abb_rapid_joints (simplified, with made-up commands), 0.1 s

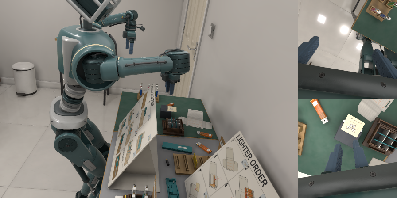R joints 101 15 -105 94 -87 73 59, 462 4 160, 13 5 -99, 34 -94 0, 23. L joints 108 89 -83 128 -74 109 -138, 298 366 281, 0 0 -100, 0 -100 0, 110. Torso joints 403. Base. Camera -18 -1090 708, 28 84 -46, 96 -26 11
T_ROB_R: MoveAbsJ [100.9,14.5,-104.9,94.1,-86.9,73.0,59.0], v10, fine, tool0;
T_ROB_R: g_MoveTo 23.2;
T_ROB_L: MoveAbsJ [107.8,88.8,-83.2,127.6,-74.1,109.0,-138.5], v10, fine, tool0;
T_ROB_L: g_MoveTo 110.0;
Set_torso [402.9];
Set_base [0.0,0.0,0.0];

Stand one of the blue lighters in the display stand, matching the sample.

T_ROB_R: MoveAbsJ [101.0,14.6,-104.9,94.2,-86.9,73.0,59.0], v300, fine, tool0;
T_ROB_L: MoveAbsJ [107.8,88.7,-83.2,127.7,-74.0,109.0,-138.4], v300, fine, tool0;
Set_base [-3.5,28.2,2.5];
